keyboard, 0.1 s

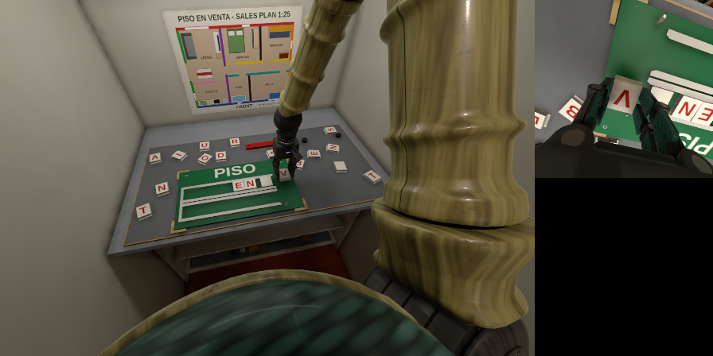R 64 576 555, 1 100 0, -98 1 -21, 44. Head -25 48. Camera 649, 0 74 67, 100 0 0

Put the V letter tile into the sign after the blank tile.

> a1 f4 x4
